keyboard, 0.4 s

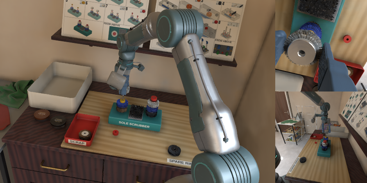R 4 659 1020, 0 100 1, -12 1 -99, 56. Camera 855, 6 54 84, 99 -11 0

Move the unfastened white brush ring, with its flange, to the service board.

> d13 r4 s48 x10
